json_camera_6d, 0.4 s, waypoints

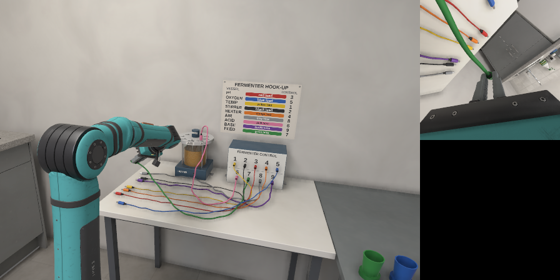R -344 96 1245, -75 48 45, -57 -14 -81, 12. Camera 652, 4 -95 -30
{"arm": {"position": [-0.344, 0.096, 1.245], "rotation": [0.326, 0.864, -0.384, -0.574, -0.142, -0.807], "gripper": 0.012}}

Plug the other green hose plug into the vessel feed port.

{"arm": {"position": [-0.283, 0.036, 1.274], "rotation": [-0.029, 0.729, -0.684, -0.719, -0.491, -0.493], "gripper": 0.000}}
